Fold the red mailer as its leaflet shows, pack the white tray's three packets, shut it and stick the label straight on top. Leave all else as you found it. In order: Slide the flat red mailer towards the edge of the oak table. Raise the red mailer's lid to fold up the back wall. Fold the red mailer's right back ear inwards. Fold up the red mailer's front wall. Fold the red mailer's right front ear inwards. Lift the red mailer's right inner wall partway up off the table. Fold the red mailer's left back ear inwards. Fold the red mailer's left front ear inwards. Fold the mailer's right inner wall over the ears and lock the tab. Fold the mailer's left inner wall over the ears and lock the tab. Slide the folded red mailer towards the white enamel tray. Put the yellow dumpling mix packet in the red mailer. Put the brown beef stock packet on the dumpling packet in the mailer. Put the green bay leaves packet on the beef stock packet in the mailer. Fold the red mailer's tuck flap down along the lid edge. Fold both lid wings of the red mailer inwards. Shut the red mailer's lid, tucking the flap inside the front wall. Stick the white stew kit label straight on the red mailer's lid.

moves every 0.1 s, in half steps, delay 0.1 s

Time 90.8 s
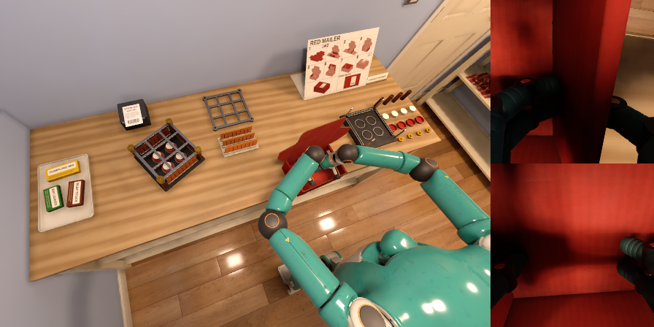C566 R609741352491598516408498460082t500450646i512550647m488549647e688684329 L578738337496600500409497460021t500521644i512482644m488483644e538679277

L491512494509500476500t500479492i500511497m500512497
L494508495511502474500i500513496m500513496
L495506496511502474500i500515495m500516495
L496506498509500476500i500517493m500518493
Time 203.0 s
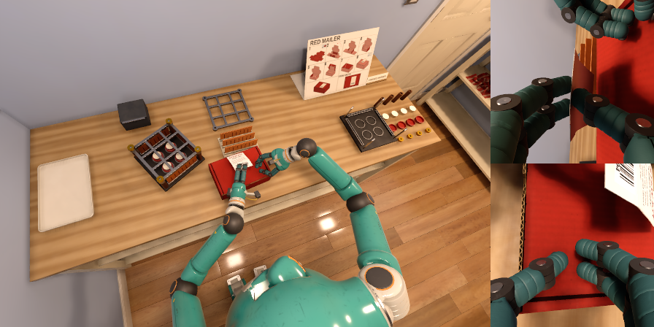C566 R537722341442581498457471586006t500488646i512511647m488511647e626699299 L518709336515521597510597478000t500507644i512494646m488496646e467730226

Rt500498501 L504522492477498490500
R499490508500492500500 L502518496472500486500
R495464516500478500500 L502516499468500484500e495482529
R483454523500472500500t500499500 L500514500466500485500e497480535
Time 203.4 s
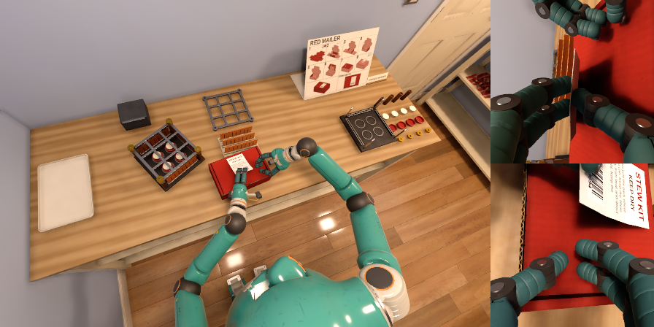C566 R537722342442581496455472585007t500487646i512511647m488511647e626699300 L519715334515535592517591463000t500507644i512494646m488496646e469730228

R471466527502472499500t500501499 L498512501466500485500e501480534
R463482531502474499500 L498514501467500483500
R460484533500476500500 L498510504468500484500
R471492522500482500500 L500510503476500488500
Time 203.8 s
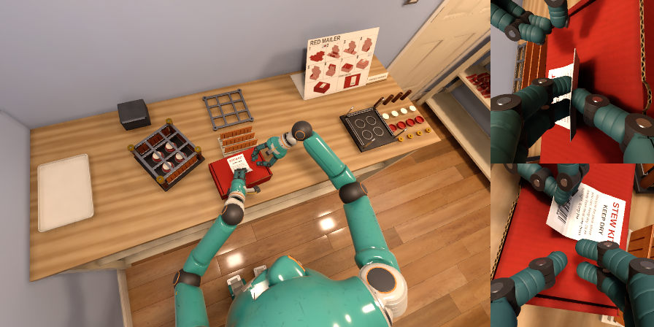C566 R532714347444581485438471573007t500487646i512511647m488511647e615690307 L519718334520555581527576441000t500507644i512494646m488495646e469725235

R489496508
hold
hold
L500500500
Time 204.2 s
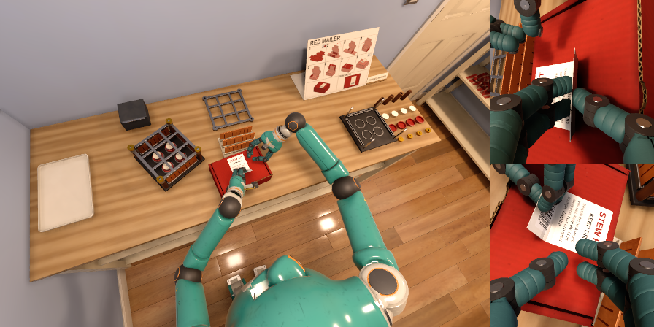C566 R528712350445581480433471568007t500488646i512511647m488511647e608686309 L519719334523562575531568434000t500507644i512494646m488495646e470724238

hold
R492506496
R471518485500498500500
R452528476500496500500
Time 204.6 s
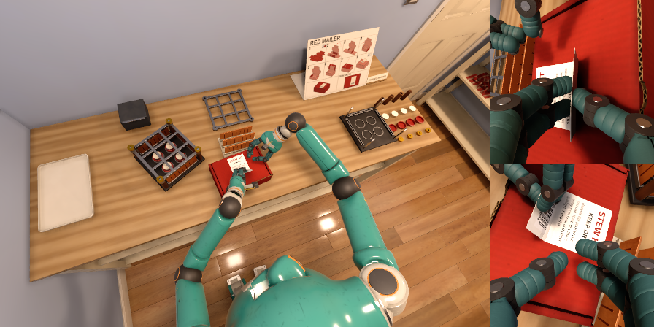C566 R527713350445581480433471568007t500488646i512511647m488511647e607687309 L519719334523562575531568434000t500507644i512494646m488495646e470724238

R446534476500496500500
R456534478500496500500
R475534487
R491528494 Lt500492496i500507497m500508496
